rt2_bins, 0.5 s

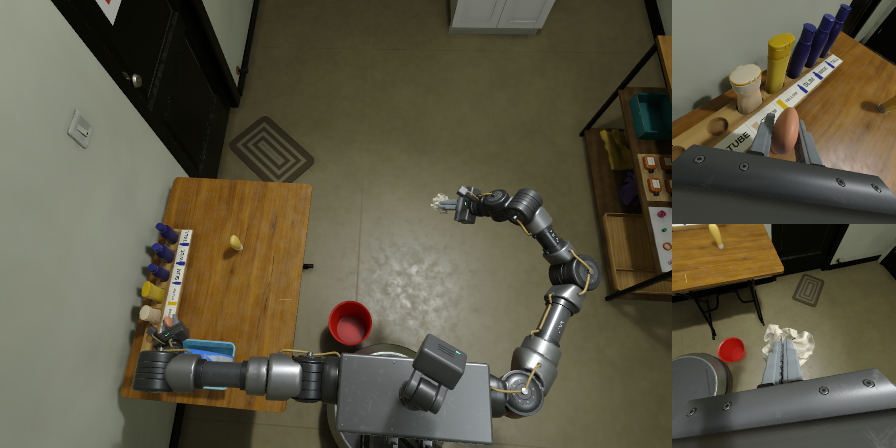R 646 -118 1017, 30 64 -71, 95 -17 24, 2. L 235 813 820, 65 44 -61, 57 -82 1, 27. Base. Camera 38 122 2344, 36 8 -93, 8 -100 -5

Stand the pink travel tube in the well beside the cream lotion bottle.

0 128 128 128 128 128 128 254 62 166 126 128 128 160 197 128 128 128
